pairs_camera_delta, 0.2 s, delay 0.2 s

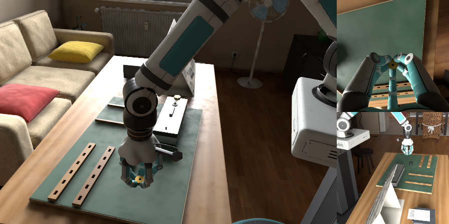R -76 179 700, -6 85 53, -97 7 -22, 21, tips 0 -19 147, 17 -6 147, 10 15 147, -11 15 147, -17 -6 146. Base. Camera 591, 5 -85 -53

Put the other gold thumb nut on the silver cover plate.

position x=+15 y=-59 z=+14 rotation rx=+1.4 ry=-21.7 rz=-13.5 grip=-15 thumb thumb_x=+0 thumb_y=+11 thumb_z=-5 index index_x=-15 index_y=+6 index_z=-8 middle middle_x=-8 middle_y=-12 middle_z=-7 ring ring_x=+10 ring_y=-13 ring_z=-8 little little_x=+13 little_y=+4 little_z=-7 | base forward=+0 left=+0 turn_left=+0.0
